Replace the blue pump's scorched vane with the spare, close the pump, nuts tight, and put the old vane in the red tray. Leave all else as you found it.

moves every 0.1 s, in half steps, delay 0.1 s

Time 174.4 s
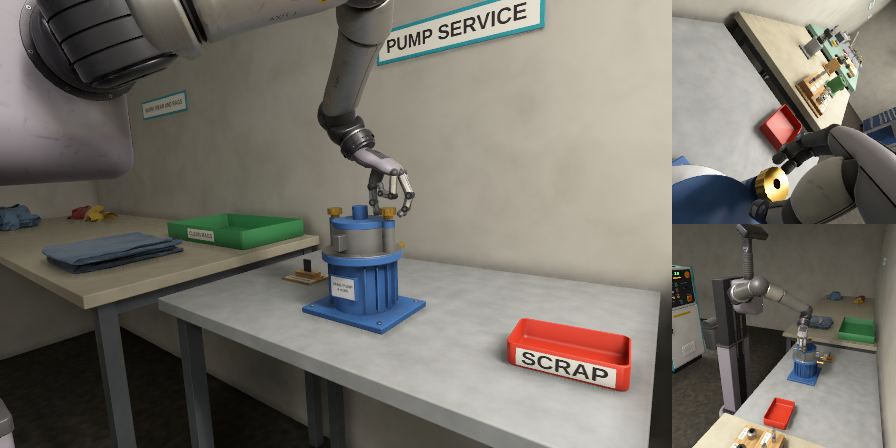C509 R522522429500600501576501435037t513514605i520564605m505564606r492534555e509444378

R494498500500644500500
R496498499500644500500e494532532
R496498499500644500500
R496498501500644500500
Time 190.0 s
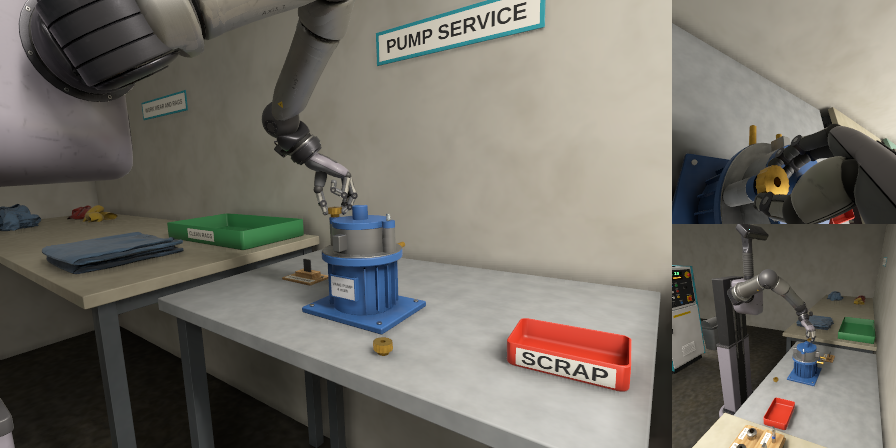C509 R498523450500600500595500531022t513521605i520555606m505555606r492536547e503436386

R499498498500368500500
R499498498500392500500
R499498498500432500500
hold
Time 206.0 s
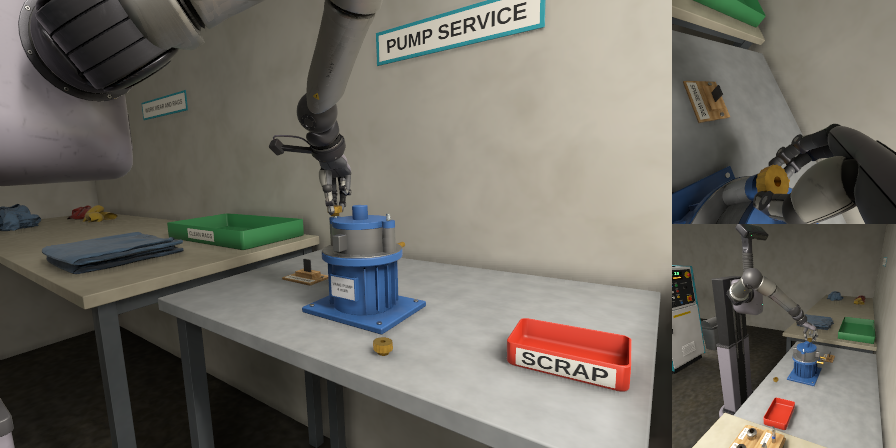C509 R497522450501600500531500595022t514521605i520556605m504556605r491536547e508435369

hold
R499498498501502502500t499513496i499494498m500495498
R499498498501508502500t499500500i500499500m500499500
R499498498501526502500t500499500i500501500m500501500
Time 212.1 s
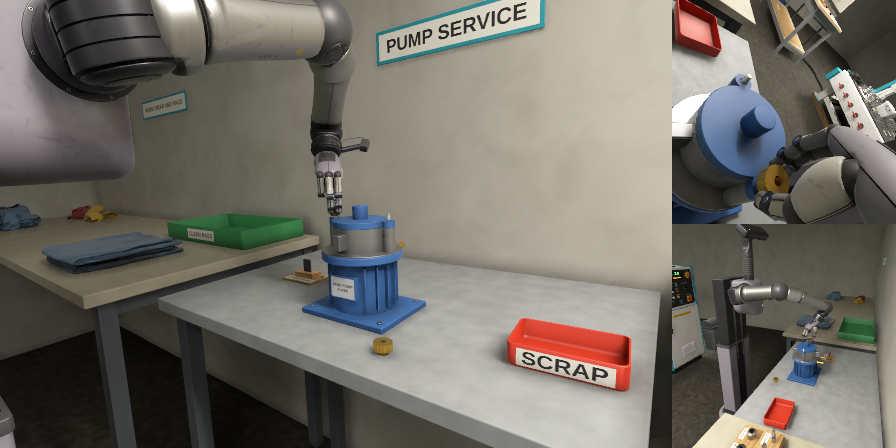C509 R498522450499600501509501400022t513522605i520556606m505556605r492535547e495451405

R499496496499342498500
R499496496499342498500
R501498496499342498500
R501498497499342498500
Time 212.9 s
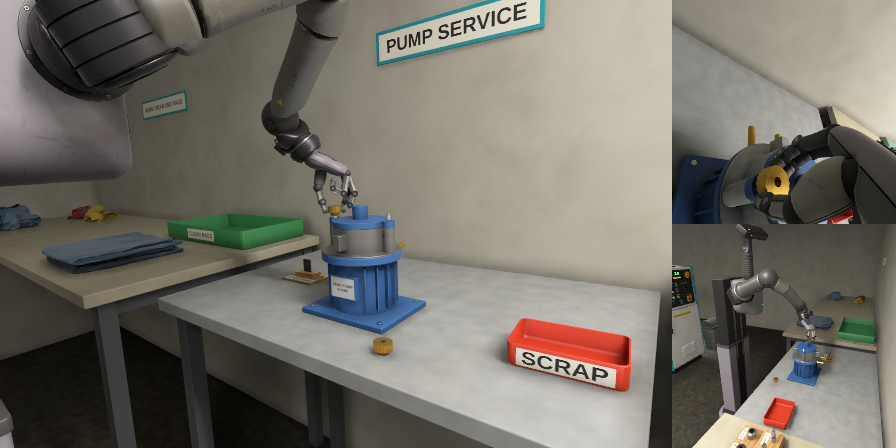C509 R497522450500600500595500530022t513521605i520555605m505556605r491536546e502435386

R499498496500364500500
R499498496500390500500
R499498496502428499500
hold
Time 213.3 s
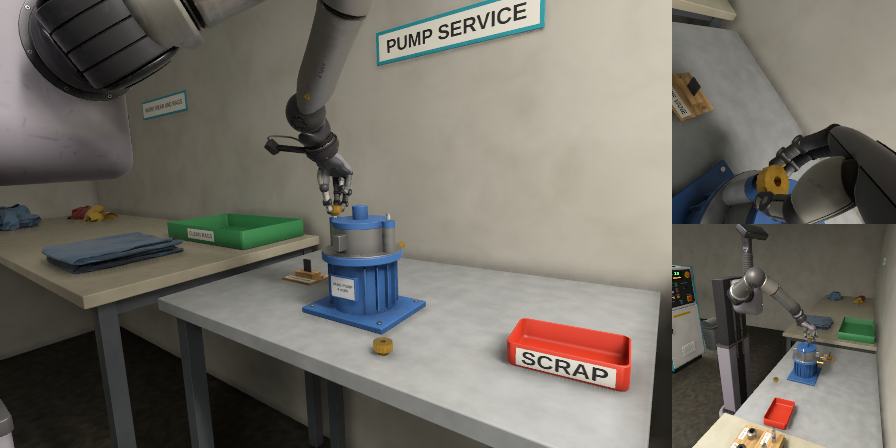C509 R497522450500600499552500586022t513521605i520556606m505556605r491536546e507434371

hold
R501498497
hold
R501498497501500502500
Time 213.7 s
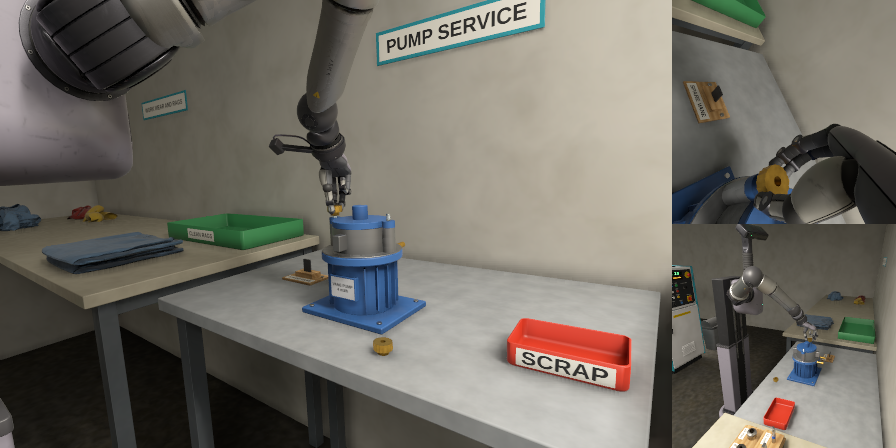C509 R497522450501600500531500595022t513521605i520556606m505556605r491536546e507433370

hold
hold
hold
R499498498500502500500t499513496i499494498m500495498
R499498498500508500500t499500500i500499500m500499500
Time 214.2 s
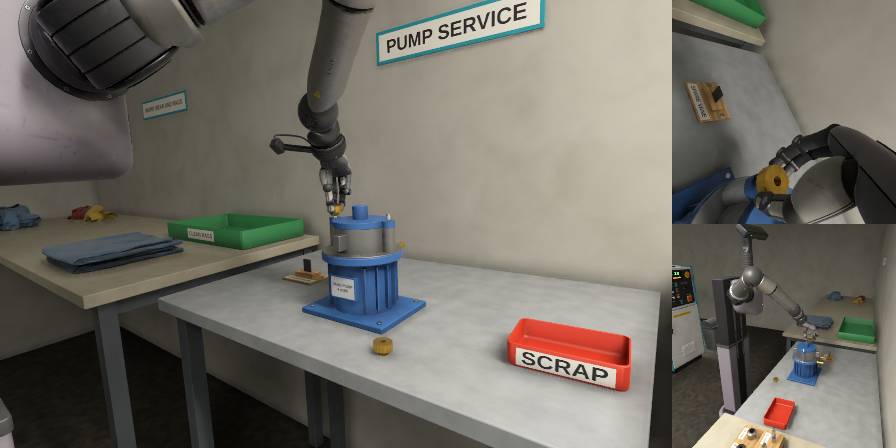C509 R497522450500600500531500595022t513521605i520556606m505556605r491536546e507433369

R499498498500526500500t500499500i500501500m500501500
R499498496501550502500t500498500i500503500m500503500
R499500496501586502500t500497500i500504500m500504500e497512537
R497498499500614500500t500494500i499506500m500506500r500499502
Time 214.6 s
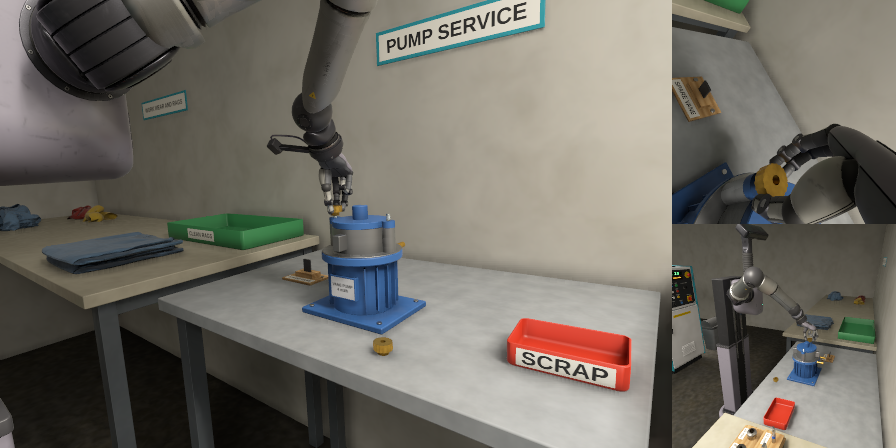C509 R498522450500600500547500588028t514519605i520559606m505558605r491536546e507434371

R496498499500634500500t499496500r500498505
R496498501501642497500r500498507
R496498499501644497500r501499505
R496498499501644496500i500500499r500500504e463530592
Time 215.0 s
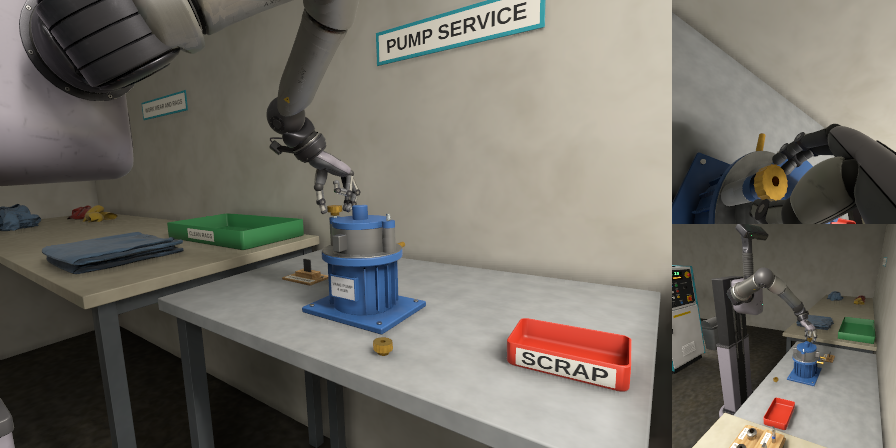C509 R498522450499600500595501532037t513514605i519564606m505563605r491534552e504435383

R495498497499644498500r500500502
R495498497499644498500t500501500r500500502
R496498499500644500500
R496498499500644500500
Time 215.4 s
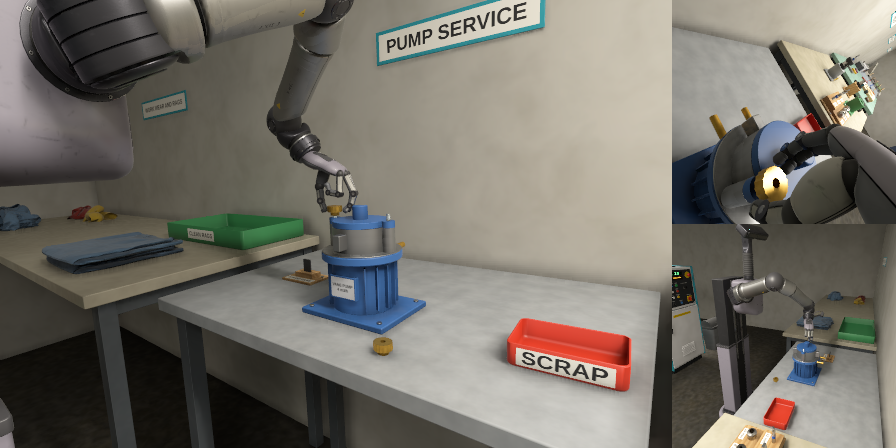C509 R498522449500600501592500461037t513514605i519564605m505564605r491534555e498440397

R496498499500644500500
R496498499500644500500
R496498499500644500500
R497498499500644500500
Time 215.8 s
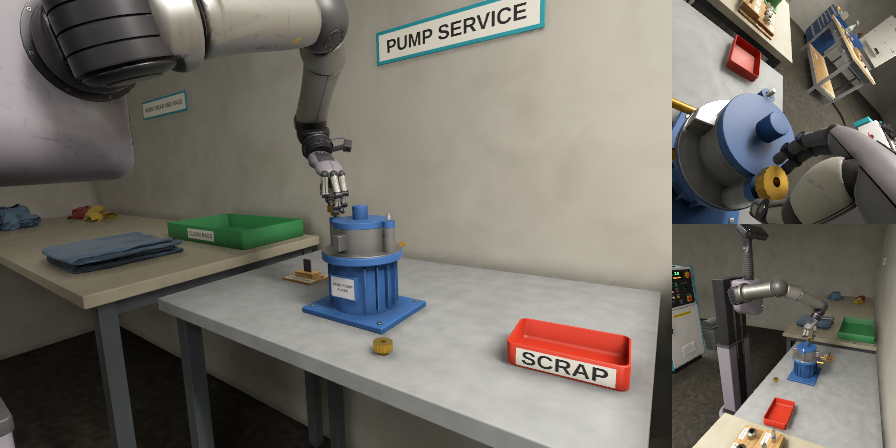C509 R498522449500600501523501403036t513515605i519564605m505564605r492534556e495448404

R498498501500644500500
R498498501500644500500
R497498499500644500500
R497498499498644501500
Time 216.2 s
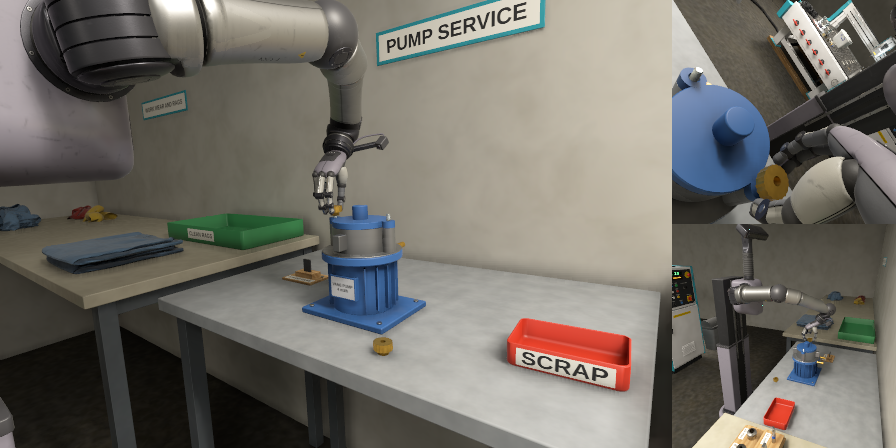C509 R497522450500600501444501417036t513515605i519564605m505564605r492534556e498455403

R497498499498644501500
R497498499498644501500e556496395
R497496499500646500500
R497496499500646500500
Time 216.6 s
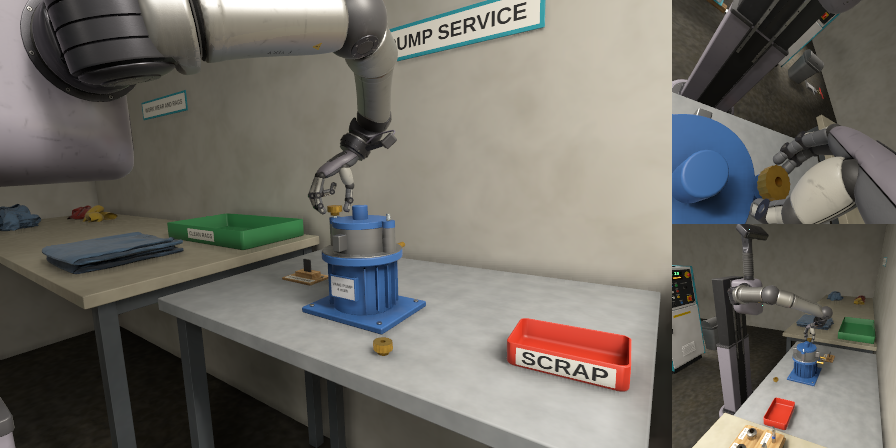C509 R498522449501600500403501476036t513515605i519564605m505564605r492534556e506454390

R497496499502646499500
R496498499501642502500
R496496501503626501500
R496496501503604501500
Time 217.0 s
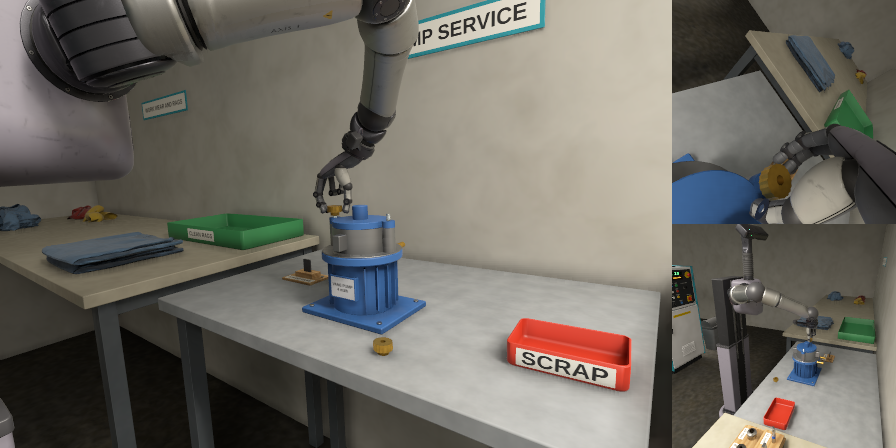C509 R498522449501600499423502563036t513515605i519564605m505564605r492534556e512449371

R498496501503568501500
hold
hold
hold
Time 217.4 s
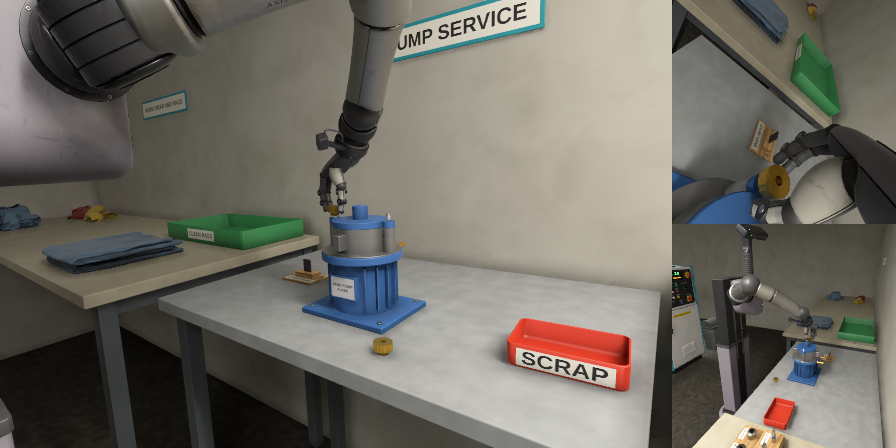C509 R498522449500600500451500587036t513515605i519564605m505564605r492534556e511441366

hold
hold
Rt500506500i501496501m500495500
R496500501500498500500
Ri500496500m500495500
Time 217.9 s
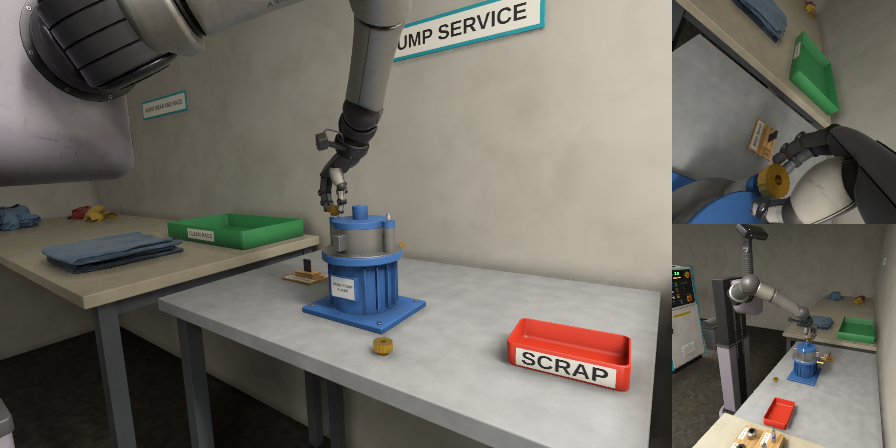C509 R498522449500600500452500588032t513518605i520562605m505561605r492534556e511441366

R498500501500496500500t500505500i500494500m500495500
R498498501t499500500i500494500m500500499
R498498501500496500500i500497500m500501500
R498498501500494500500t500510497i499496498m500495498r500500499
